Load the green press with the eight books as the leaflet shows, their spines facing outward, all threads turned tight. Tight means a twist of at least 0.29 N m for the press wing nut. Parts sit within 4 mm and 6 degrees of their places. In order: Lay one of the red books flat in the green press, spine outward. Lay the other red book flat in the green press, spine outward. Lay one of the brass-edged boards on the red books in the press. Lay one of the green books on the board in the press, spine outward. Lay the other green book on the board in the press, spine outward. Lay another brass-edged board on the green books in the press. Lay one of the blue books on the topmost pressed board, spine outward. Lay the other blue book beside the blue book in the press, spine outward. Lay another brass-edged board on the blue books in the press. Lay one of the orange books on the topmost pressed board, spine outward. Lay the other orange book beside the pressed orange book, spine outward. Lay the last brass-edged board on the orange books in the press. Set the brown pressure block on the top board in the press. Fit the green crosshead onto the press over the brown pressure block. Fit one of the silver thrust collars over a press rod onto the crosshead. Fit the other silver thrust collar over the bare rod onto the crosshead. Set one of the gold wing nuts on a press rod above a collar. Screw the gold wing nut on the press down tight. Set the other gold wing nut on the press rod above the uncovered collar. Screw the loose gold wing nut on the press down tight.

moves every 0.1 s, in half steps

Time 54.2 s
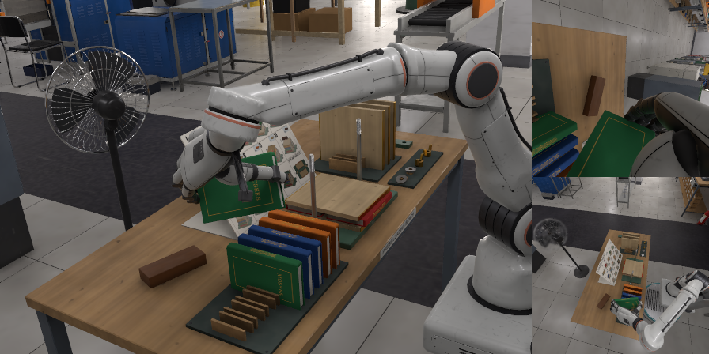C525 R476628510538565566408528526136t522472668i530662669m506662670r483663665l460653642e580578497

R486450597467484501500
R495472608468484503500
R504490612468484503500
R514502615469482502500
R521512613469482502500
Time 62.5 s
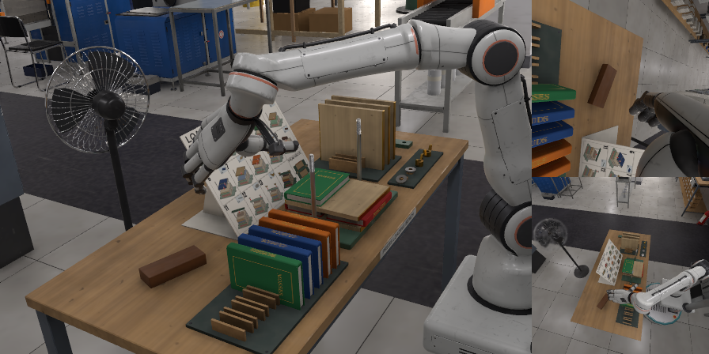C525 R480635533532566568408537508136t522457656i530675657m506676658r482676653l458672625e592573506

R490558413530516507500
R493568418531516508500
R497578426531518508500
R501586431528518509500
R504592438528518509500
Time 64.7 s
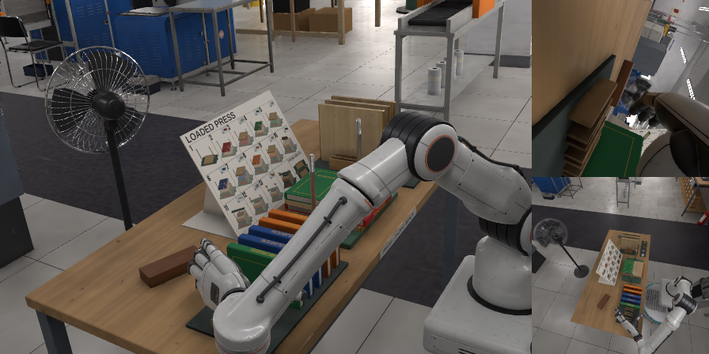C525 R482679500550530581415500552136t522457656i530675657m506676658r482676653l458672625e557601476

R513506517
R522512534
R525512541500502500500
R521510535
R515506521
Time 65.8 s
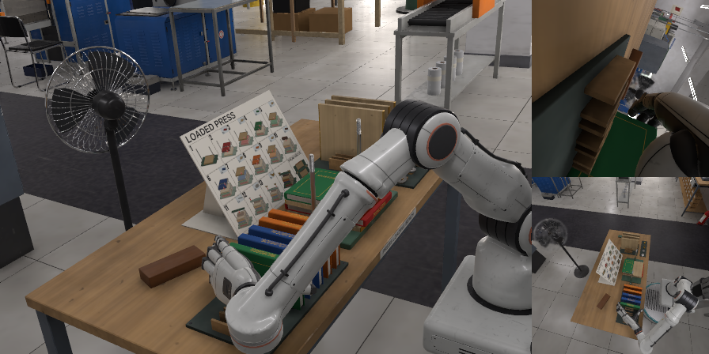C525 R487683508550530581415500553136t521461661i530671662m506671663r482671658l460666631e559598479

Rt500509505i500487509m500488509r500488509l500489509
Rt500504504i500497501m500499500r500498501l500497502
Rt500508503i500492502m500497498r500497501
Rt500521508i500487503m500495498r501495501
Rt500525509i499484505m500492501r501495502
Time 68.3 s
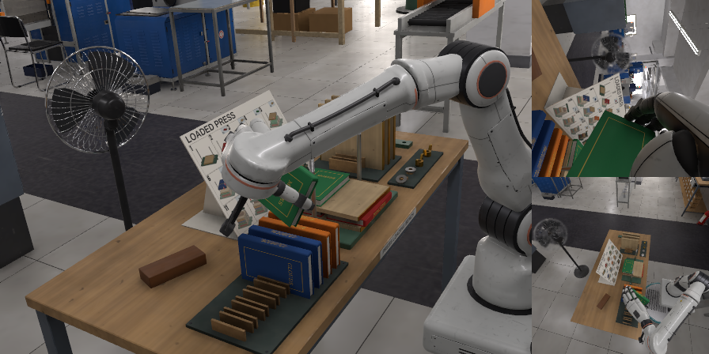C525 R497627514546564561440472575136t523472668i530662669m506662670r482663665l460652643e584577495

R571434555493520530500
R577458564493520527500
R581478572491522528500
R580500577491522528500
R577516577493522527500
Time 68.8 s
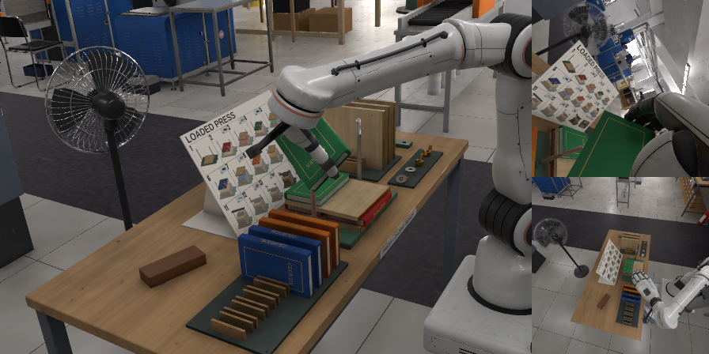C525 R514619529537580547462466586136t522472668i531662669m506662670r483663665l460652643e608570507

R573528576493522527500
R567538577494522528500
R563544579494524528500
R557548577493524527500
R551550575493524527500
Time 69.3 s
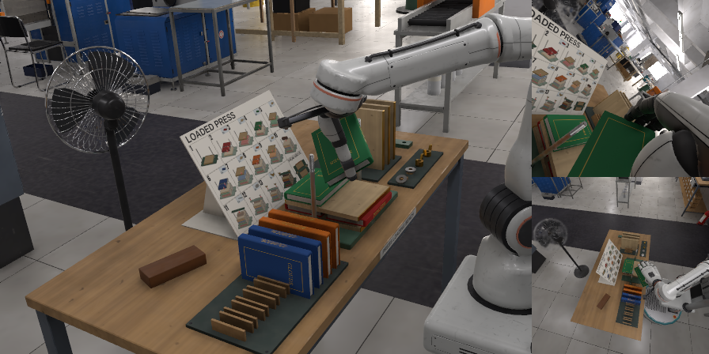C525 R533630551521592532494468595136t521472668i531662669m506662670r483663665l460652643e629571512

R547554577494524528500
R545556578496524529500
R540560577497524528500
R535560578495524526500t498530508i499479507
R529562579497526528500
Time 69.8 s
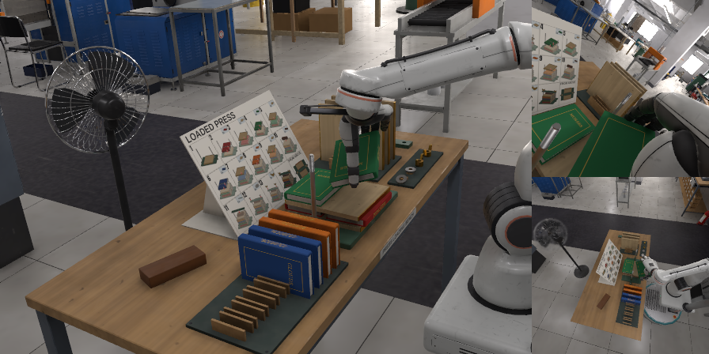C525 R544647572502598522523478595136t521472668i530662669m506662670r483663665l460652643e640573505

R525564573497526528500
R522570571498526526500
R518574563498526526500
R516582549498526526500
R513578532499522522500
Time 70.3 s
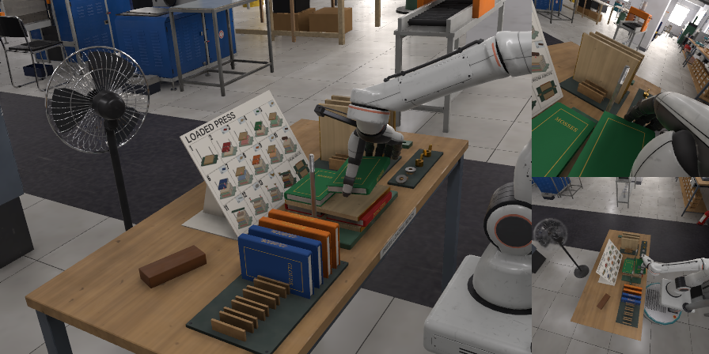C525 R548667589482597518549493587136t521471668i530662669m506662670r483663665l460652643e633572501

R508564513502514514500
R503542502502506507500
hold
Rt500531508i499480506r500493502
hold
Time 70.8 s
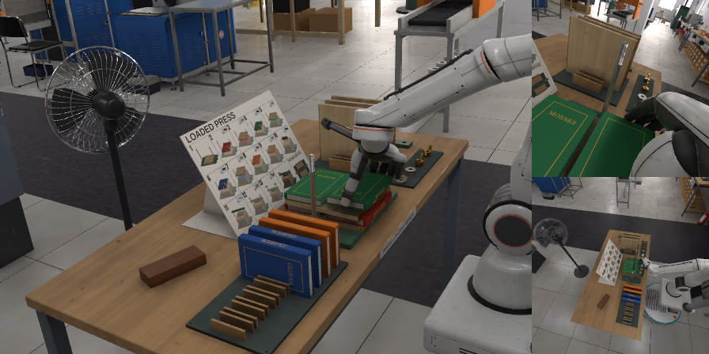C525 R549676591477595520555496584136t521471668i530662669m506662670r483663665l460652643e629571502

hold
hold
R500500500
hold
hold
R500498500
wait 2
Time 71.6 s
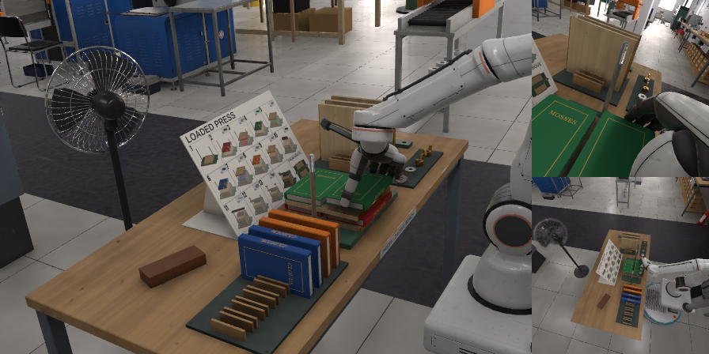C525 R548677591477595520555496584136t522471668i530662669m506662670r482662665l460652643e629571503

R502506501502500501500
R502514501500500503500
R500516500
R500512500
hold
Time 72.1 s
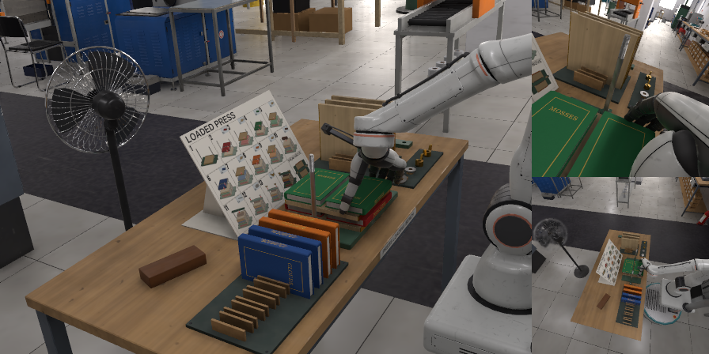C525 R548680591476595520555496584136t522471668i530662669m506662670r482662665l460652643e627571503

hold
R502502501t503526508i500486505m501490502r500496502
Rt497508503i500495502m500497501r500499501
Rt499500500i500501500m500501500r500501500
Rt500499499i500501499m500502499r500501499l500502499
Rt499498498i500501498m500502498r500502498l500503498
Rt502498499i500502498m500502498r500502497l500503498
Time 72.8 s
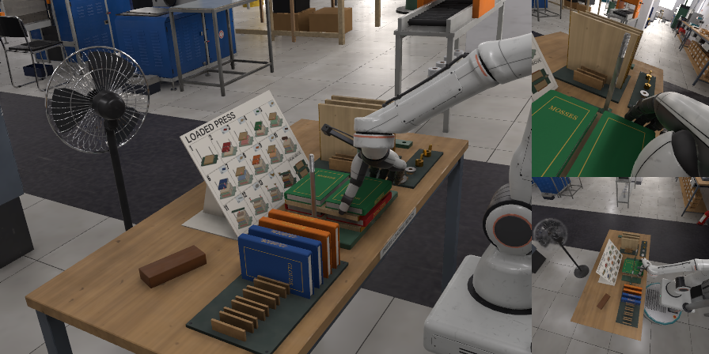C525 R548680591476595520555496584136t524468666i530664668m506664669r482664664l460653642e627571503

Rt504494496i500506495m500505495r500506495l500507495
Rt498489493i500511491m500510491r500508492l501510491
R500498500t494490489i500509491m500510491r500510492l499514488
Rt495495494
Rm500502498
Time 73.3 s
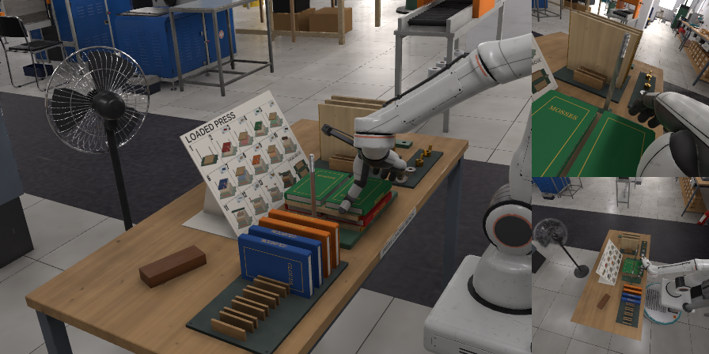C525 R548680591476595520555496584136t520456656i530675657m506675658r482675654l460666631e627571503

Rl498506494
Rt501501500
hold
hold
R502482494t500504506i499495505m500495505r500495505l502493507
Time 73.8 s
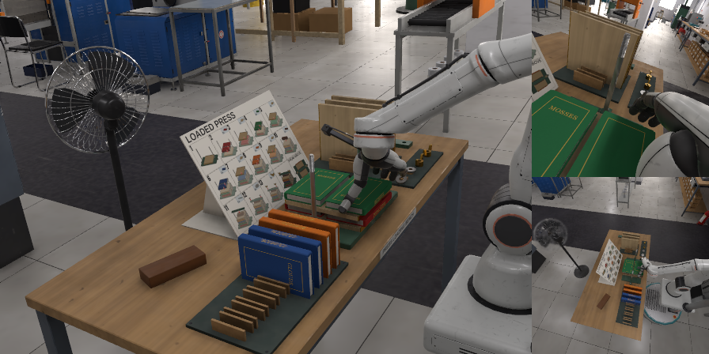C525 R548680591476595520555496584136t521457656i530675657m506676658r482676653l458672625e627571503

R503464492t500512510i499490510m500489510r500489510l502488512
R508444506503502500500i500488510m500488510r500488510l501488511
R510434527504504498500t500508505i500487510m500488510r500487510l500489509
R516426549505506496500i500486509m500488508r500487508l500489508
R521426563505506496500t500502501i500487508m500488508r500487508l500489508
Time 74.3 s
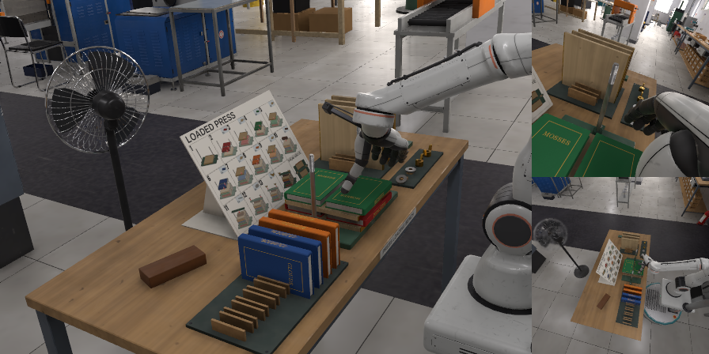C525 R551665596478595523557494582136t521470667i530659671m506659673r482659668l460655641e632572500

R520428567506508495500t500502500i500487506m500487505r500487505l500490507
R519426569508508493500t500504502i500487504m500487503r500488502l501490506
R515426571506506492500t500509505i500489502m500488501r500489501l501491505
R513426574506506492500t500510507i500492501m500489501r500488500
R507432578507504490500t500511506i500490500m500488500r500488500l500493503
